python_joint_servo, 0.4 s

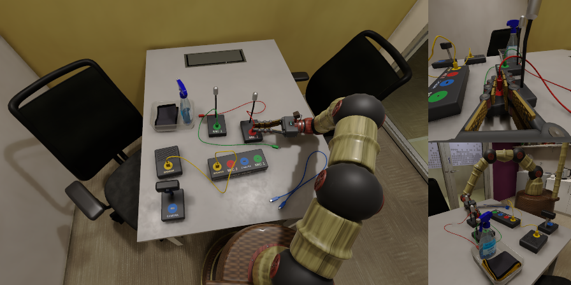R joints 23 50 31 69 66 95 28, 622 22 70, -1 99 -13, 100 0 -1, 12. Torso joints 128. Base. Head 3 58. Camera 47 192 855, 52 3 -85, 5 -100 0
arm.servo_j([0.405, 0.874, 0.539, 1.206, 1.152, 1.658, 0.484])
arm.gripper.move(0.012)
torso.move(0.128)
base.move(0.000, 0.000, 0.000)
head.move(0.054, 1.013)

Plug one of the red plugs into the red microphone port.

arm.servo_j([0.401, 0.897, 0.539, 1.190, 1.141, 1.634, 0.485])
arm.gripper.move(0.000)
head.move(0.051, 1.013)
